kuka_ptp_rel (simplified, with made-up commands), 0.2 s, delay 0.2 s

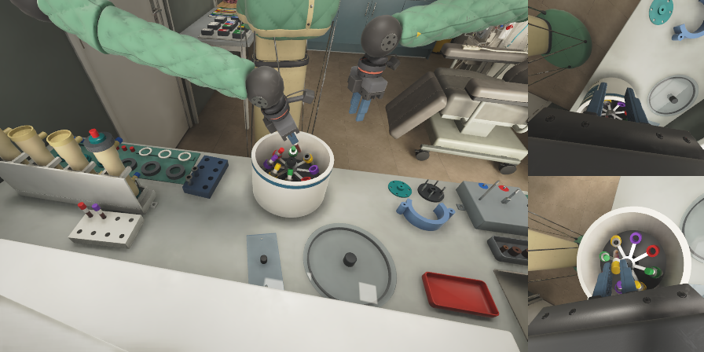R joints 78 45 -106 117 -85 53 -37, 571 -60 994, -25 43 -87, 96 24 -16, 15. L joints 81 48 -105 132 70 -78 5, 523 141 1035, 0 0 -100, 99 14 0, 32. Torso joints 882. Base. Camera 1141 -198 1429, -69 7 -72, 9 100 1

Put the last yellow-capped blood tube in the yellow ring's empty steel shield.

R: PTP_REL {A1 -0.20, A2 -0.42, A3 -0.05, A4 -0.11, A5 -0.37, A6 -0.17, A7 0.42}
R: GRIP(0.0)
